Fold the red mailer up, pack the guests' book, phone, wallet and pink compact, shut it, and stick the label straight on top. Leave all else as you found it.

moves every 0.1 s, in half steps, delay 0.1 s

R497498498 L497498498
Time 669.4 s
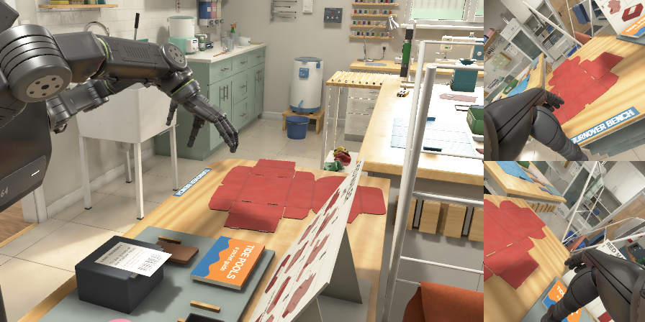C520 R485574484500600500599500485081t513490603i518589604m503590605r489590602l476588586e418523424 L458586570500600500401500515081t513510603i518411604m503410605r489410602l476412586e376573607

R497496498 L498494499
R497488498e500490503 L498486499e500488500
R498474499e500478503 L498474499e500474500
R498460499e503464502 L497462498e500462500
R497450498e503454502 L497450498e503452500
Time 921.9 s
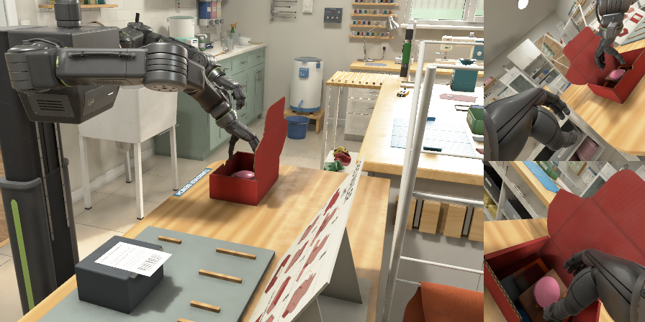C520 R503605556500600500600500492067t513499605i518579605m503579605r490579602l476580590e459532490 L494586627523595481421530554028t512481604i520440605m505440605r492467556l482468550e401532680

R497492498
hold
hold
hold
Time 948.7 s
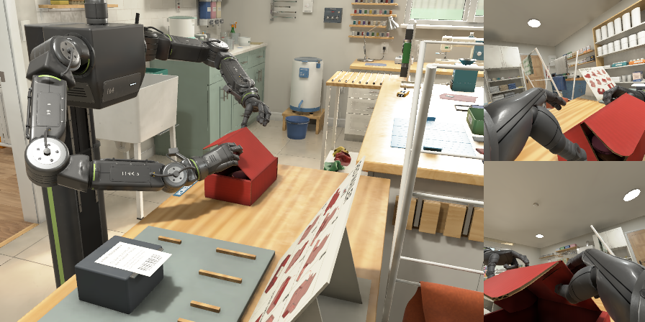C520 R496599539551530581571432481003t513532604i519547604m506548603r492536547l482535543e389588488 L510590583484572432431541560076t513505604i520416606m505416605r491466556l482467550e472548692

L494484511534498501500
L496486509532498501500
L495488506527498500500
L496490505527498500500e506414452
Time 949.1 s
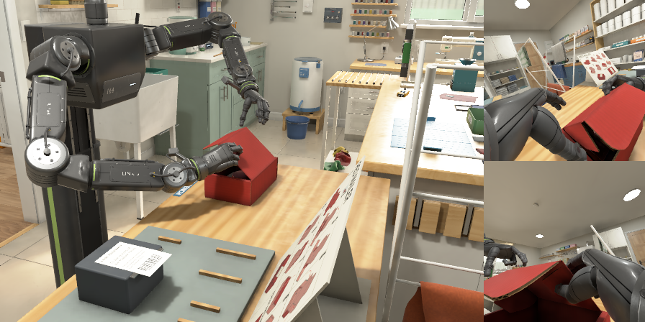C520 R496599539551530581571432481003t513532604i520547604m506548603r492536547l482535543e389588488 L509587585484584448430528566076t513505604i520416606m505416605r491466556l482467550e477524686

L498490503524498501500e502440464
L495490504523498500500e501462476
L492490504522500501500e500470480
L490492503522500501500e500468477
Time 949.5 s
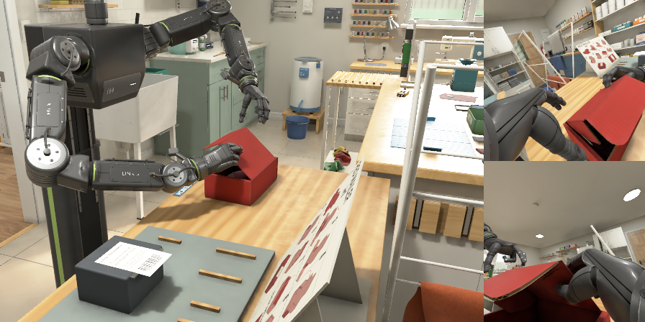C520 R496599539551530581571432481003t513532604i520547604m506548603r492536547l482535543e389588488 L508586586485591461429517568076t513505604i520416606m505416605r491466556l482467550e477511679

R499502504 L492492501520500503500e499468474
L490490497526498502500e501462466
L486486489535498503500e503456450
L475484469536498502500e511468441
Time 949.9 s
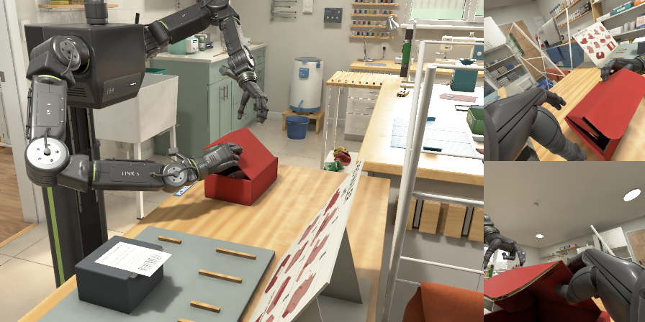C520 R496599539551530581571432481003t513532604i520547604m506548603r492536547l482535543e389588488 L507584587484595474428507569076t513505604i520416606m505416605r491466556l482467550e477506676

L465490439526498502500e525502439
L459498415e537534440
L460504403e543554439
L466518412e538552436
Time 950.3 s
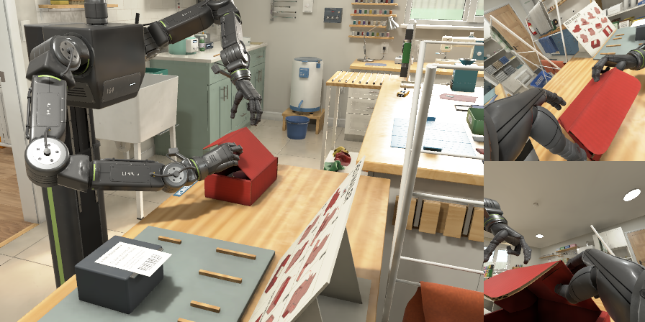C520 R496599539551530581571432481003t513532604i520547604m506548603r492536547l482535543e389588488 L500583573483598488427496568076t513505604i520416606m505416605r491466556l482467550e482507662

L473542435
Rt506520490i498490496m498488494 L481556461496500499500t500495500i500504500m500504500
L489556482494500495500
L493542492492500494500t500498500i500501500m500500499
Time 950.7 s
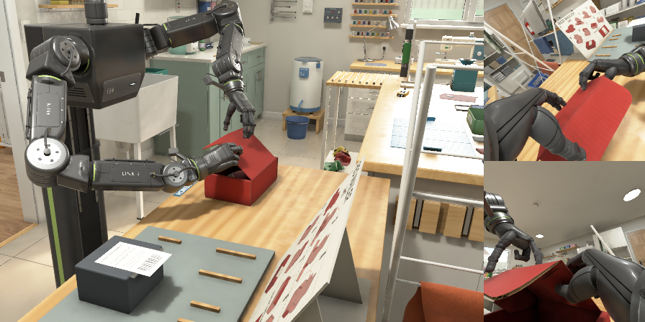C520 R496599539551530581571432481003t513532604i519547604m504548603r492536547l482535543e389588488 L497591564483598488427496568071t513502604i520419606m505418605r491466556l482467550e486514655

L496522499494500495500t500493501i500502500m500503500r500500499
L497508500t499499500i500501500m500502500r501500500
L499502502t500499500i500499500m500501500
Lt500495500i500502500m500502500r500500499l500500499
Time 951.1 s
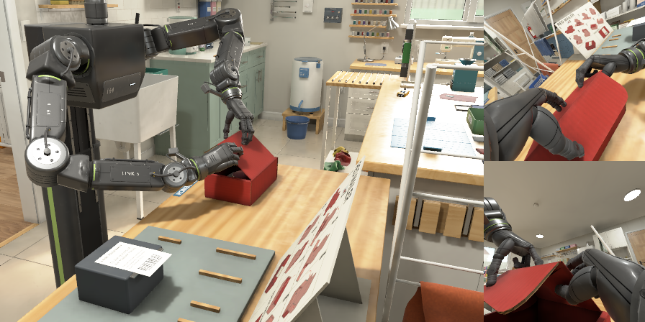C520 R496599540551530581571432481003t513531603i519546604m503548603r492536547l482535543e389588488 L496595563486598485427500568067t512500605i520420605m505421605r492466556l482467550e488519655

Lt501492501m500503500r500500497l500500498
Lt501494500m500502500
R499500502500500500500 Lt500496500i500503500m500502500r500500497l500500498
Lm500503500l500500498
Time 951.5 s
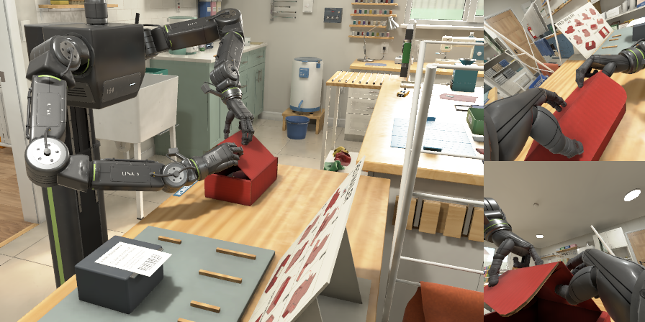C520 R496599540551530581570431481003t513531603i519546604m503547603r492536547l482535543e389588488 L496595563486598485427500568062t513496605i520421605m505421605r492466552l482467547e488520655

Lt500497500i500503500r499499498l500499498
hold
R499498502500500500500 Lm500503500
Rt505521491i498491496 Lt499497500
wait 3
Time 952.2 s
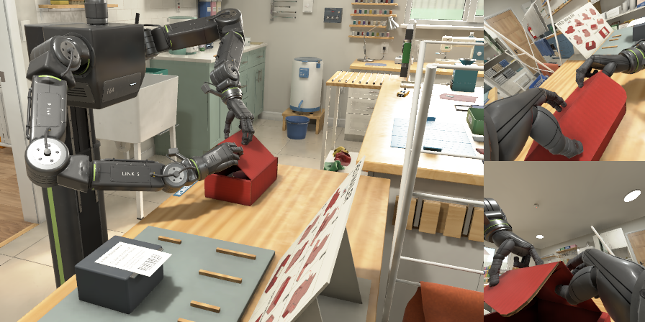C520 R496598540551530581570431481004t512531604i519546604m502547603r492536547l482535543e389588488 L496595563486598485427500568062t513496605i520421605m505422605r491465551l482466546e488519655

Rt503512495i500495498m501493496 Lt500498500
Rt500501500i500499500m500499500 Lt500499500m500502500r500500501l501500501
Rt500499500i500501500m500501500 Li500502501l501501501
Rt500499500i500502500m500502500 Lt499500500i500501500r500500502l500501502
R499500502t501499500i500502500m500502500 Lm500501500
Rt501498500i500503500m499503500 Li500501500r500500502l500500501
Rt501491500i500509501m500509501r500500501l500499502
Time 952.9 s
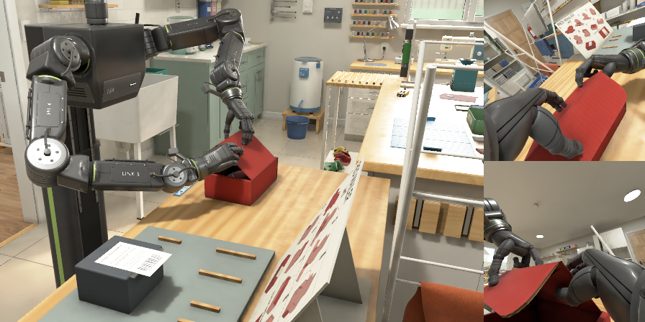C520 R496599539551530581570431481009t512527604i519549604m502550604r492536547l482535543e389588488 L496595563486598485427500568062t513496605i520421605m505422605r491466553l482467548e488520655

Rt501486500i500513501m501513502r500498505l500499503 Ll501500501
Rt501486499i501511500m502510501r500499504
Rt501490499i501506500m502506500r500497504l501498503
Rt501494499i501503500m502502500r500498503
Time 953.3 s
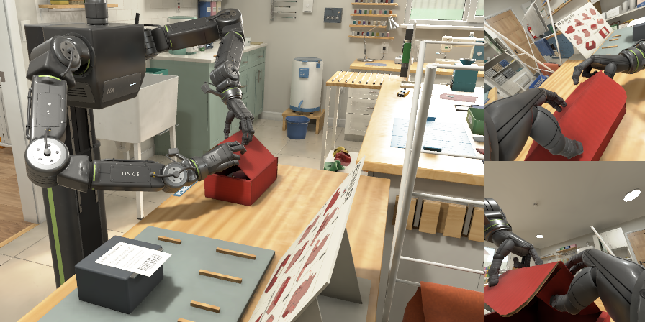C520 R496599539551530581570431481038t512511604i520562605m504563605r492534551l482533547e389588488 L496595563486598485427500568063t513496605i520421605m505422605r491466554l482467549e488519655

Rt501498500r500499504l501499502 Lr500500501
hold
Rt501502501r500500503l500500501
R499498502t500504501r499501504
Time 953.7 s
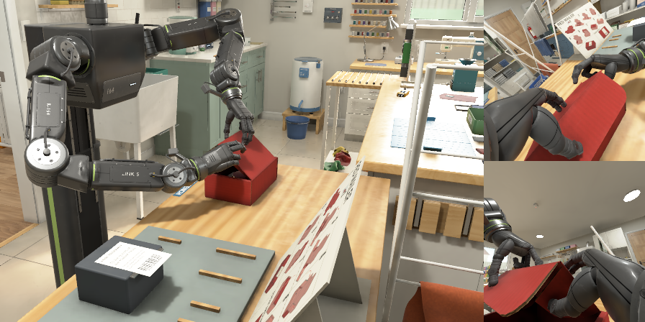C520 R496599539551530581570431481042t513508603i520563605m505563605r492533554l483532549e389588488 L496595563486598485427500568063t513496604i520421605m505422605r491466555l482467549e488519655

R496496495t500505501l500500501
R494494485499498502500t500498500i500507500m500507500
R490490473t500497500l500501501
R487486458t500496500r500500499
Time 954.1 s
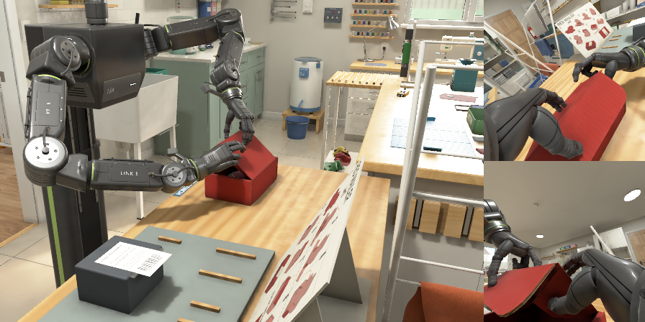C520 R495598537550531581571432482048t513508604i520569605m505569605r491534557l482532550e388586486 L496595563486598484427500568063t513496604i520421605m505422605r491466555l482467549e488519655

R483480442t501492500i500508500m500508500
R480484440492498501500t500490500i500511500m500511500r500500498
R476498452473492502500t500493500
R474512468455488504500
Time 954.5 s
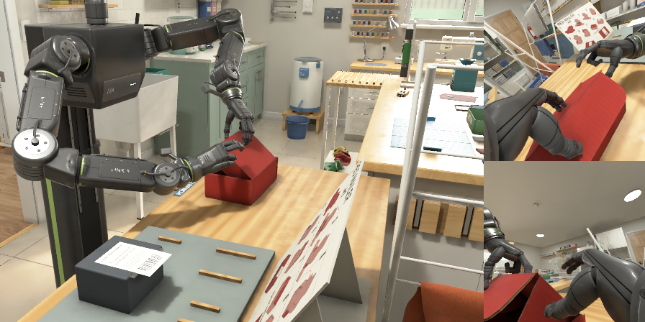C520 R492596527548536580572431487068t513498604i520580605m505579605r491534556l482533550e385578480 L496595563486598485427500568063t513496604i520421605m505422605r491466555l482467549e488520655

R472518474444486505500
R471520476441484506500
R471522476441484506500
R471522478442484507500
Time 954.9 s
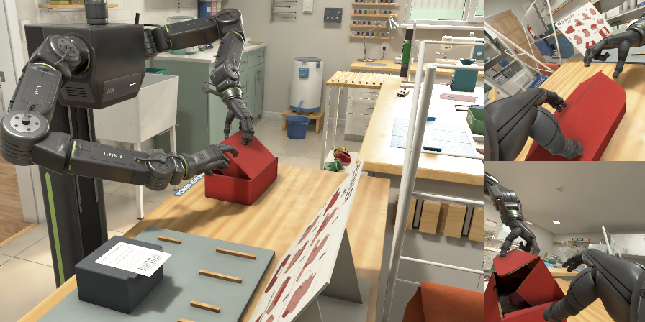C520 R487600522541560568573434514070t513498604i520581605m505581605r491534556l482533550e385569475 L496595563486598485427500568063t513496604i520421605m505422605r491466555l482467549e488520655

R471522478442484507500
R471520478441484506500
R471522478441484506500
R477522490446486505500
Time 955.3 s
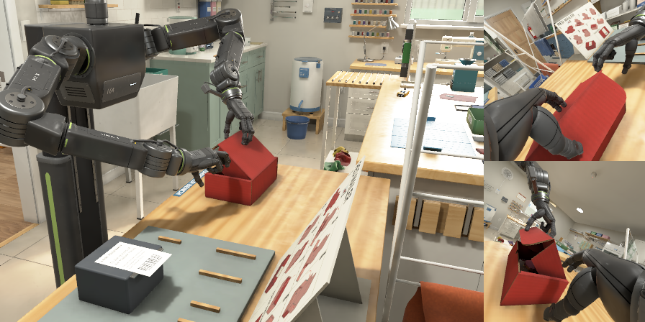C520 R482605517533583545573447544070t513498604i520581605m505581605r491534556l482533550e385557470 L496595563486598485427500568063t513497604i520421605m505422605r491466555l482467549e488519655

R491524516456488505500
R504524535470492503500
R511526546
R512528541494498501500
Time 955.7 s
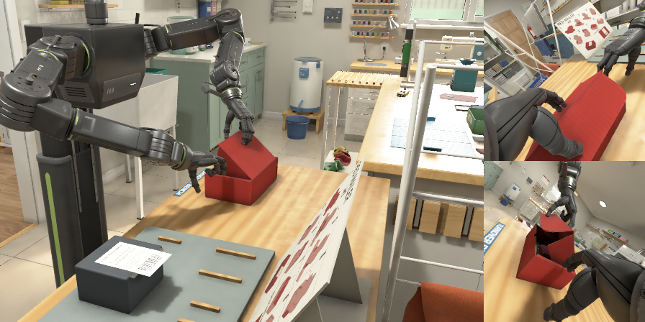C520 R481610519529592526570461560070t513498604i520581605m505581605r491534556l482533550e389548469 L496595563486598485427500568063t513497604i520421605m505422605r491466555l482467549e488519655

R505530526
R502524511
R498514503
Ri500497501
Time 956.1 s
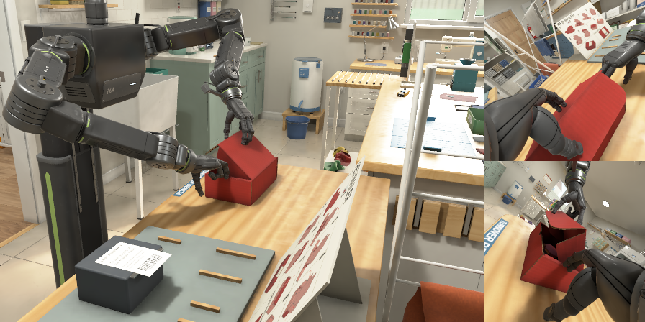C520 R482614523529592525570462560071t513498604i520584604m505581605r491534556l482533550e394550470 L496595563486598485427500568063t512497604i520421605m505422605r491466555l482467549e488519655

Lt501500500
Ri500494502
Ri500493502
Ri500493502 L500502503498502499500
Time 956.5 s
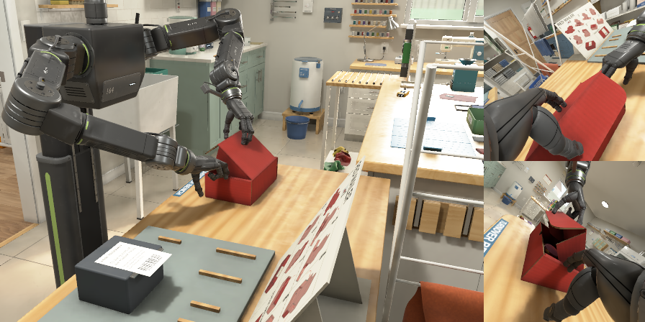C520 R482615523529592525570461560072t513498604i520584605m505581605r491534556l482533550e394551470 L496595563486598485427500568063t513497604i520421605m505422605r491466555l482467549e488520655

Ri501492501 L504502505495506494500t499500500i500501500
L506504505492506491500i500504500m500503500l500500501
Ri501491501 L506506505487504488500t499500500i500504500
Ri500491502 L505508504484502485500t499499500i500501500m500501500
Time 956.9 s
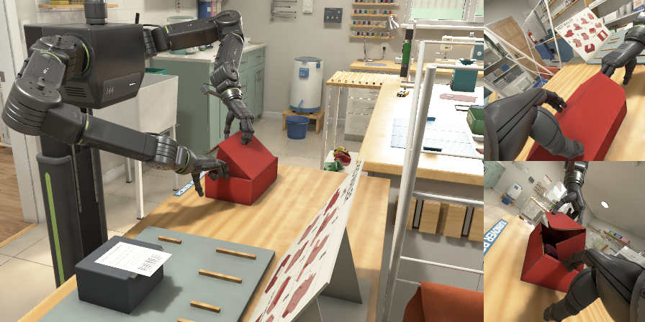C520 R482615523530592526570461560071t513498604i520584604m505581605r491534556l482533550e394551470 L497595564489598482429505570062t514498604i520423605m505424605r491466555l482467550e488521656

Ri500490502 L505508504485500484500t499490500i500503500m500503500
L501512506480500480500t499491500r500500499l500500499
Ri500489502 L497518508470500470500t499491500i500505500m500504500r500500498l500500498
L494520508467500468500t499492500i500506501m500504500
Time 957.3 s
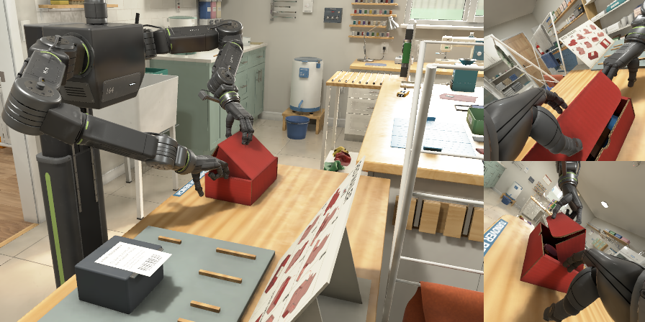C520 R482614523530592526570461560071t513498604i520583605m505581605r491534556l482533550e394551470 L498597564500596471431521569054t514493604i520426605m505427605r491466554l482467549e488529662

Ri500489502 L495514506t499492500m500504500
Ri500489501 L498510503484498485500t499492500i500503500m500503500r500500499
Ri501489501 L496514502480500483500t500492499i500503499m500503499e488548519
Ri501488501 L494516505480500480500t500492499e484556521
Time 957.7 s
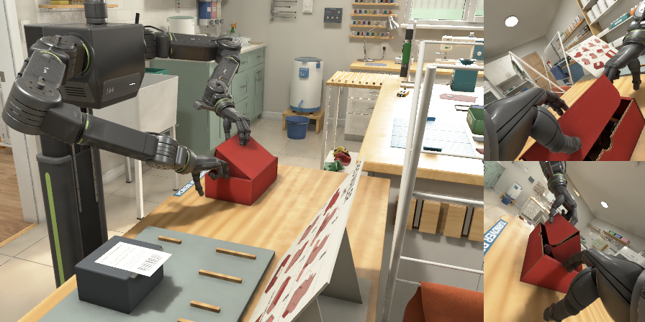C520 R482614524530592526570461560071t513498604i520582605m505580605r491534556l482533550e394551470 L497599564513590458435540565047t513491605i520432606m505431605r491465552l482467548e486543668

Rm501501500 L496512505485500486500t500491499i500502500m500503500l501500499
L498508503489498492500t500491499i500502500r500500499
L495510504489500492500t499499500i500500501m500500501r500500502l500500501
Ri500487501 L491514506490500490500t499498500i500501500r500501504l500500503
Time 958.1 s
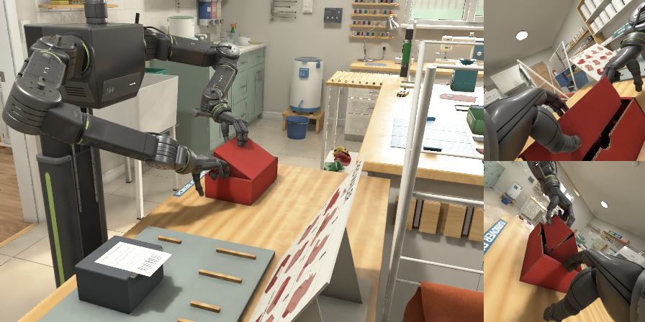C520 R482614524530592526570461560070t513498604i520582605m505580605r491534556l482533550e394551470 L496601564521584450440551561043t513489604i520434605m505434605r492465552l482467547e484551671

L490516507t500493500i500503500m500502500r500501502l500500502
Ri500487502 L489514504t500490499m500503499r500501500l500500499
L489512504502500504500i500503499m500503499r500500498
Ri500486502 L490510503505500506500t500491499i500504500m500503500
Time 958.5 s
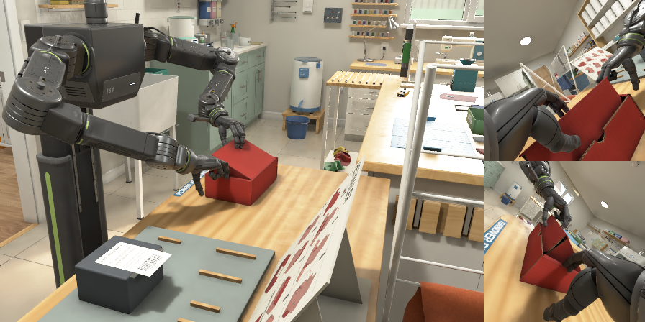C520 R482614524530592526570461560070t513498604i520582605m506580605r491534556l482533550e394551470 L494603565523583448441554560038t514486604i520436605m505436605r492465554l482467548e482555672

Li500505500m500503500r500500498l501499498
Ri499486501 L496502502t499494499m500505499r500500498
Rm500502500 Li499504499m500504499r500500498
Ri499486501 Lt499496499i500503499m500503499r500500498l500500498
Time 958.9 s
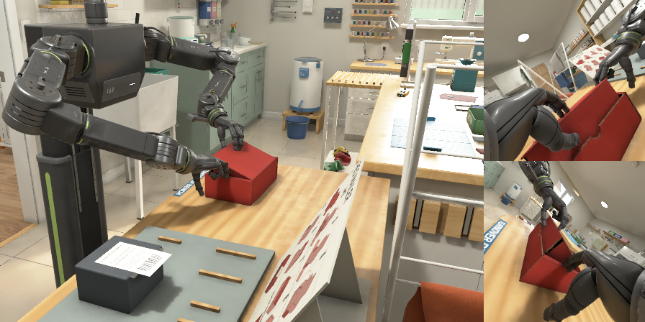C520 R482614524530592526570461560070t513498604i520582605m506580605r491534556l482533550e394551470 L494604566521584450440552561036t514485604i520436606m505436605r492465551l482466546e483554672

Rm500502501 Lt499498500i500502500m500502500l500500499
Ri500485501 L497502498504496498500t499499500i500501500m500501500
L492504494516490492500t500499500i500501500m500501500r500500501l500500501
Rm500503500 L486508492526486489500t500501500i500499500m500499500e522488447
